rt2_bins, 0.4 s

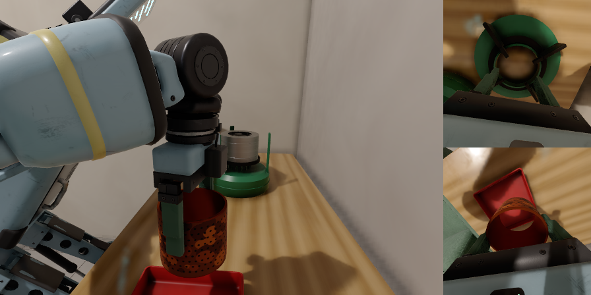R 372 -461 172, 0 0 -100, 52 85 0, 96. L 557 263 81, -1 1 -100, 52 86 0, 74. Base. Camera 334 -757 361, 25 93 -26, 97 -26 1

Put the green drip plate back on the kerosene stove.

0 115 115 134 127 127 128 56 128 128 128 128 128 128 84 128 128 128
